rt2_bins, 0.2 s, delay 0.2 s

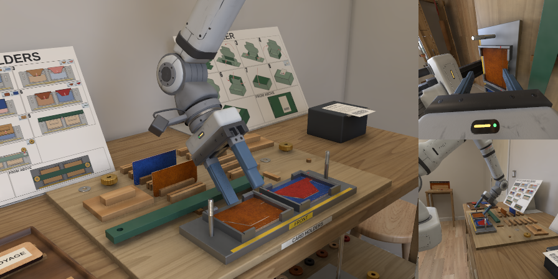R 439 137 895, -66 13 -74, 73 -15 -67, 66. Base. Camera 101 644 1191, 59 -74 -33, -79 -62 -2

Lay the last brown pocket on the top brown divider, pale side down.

0 134 127 140 126 121 128 193 128 128 128
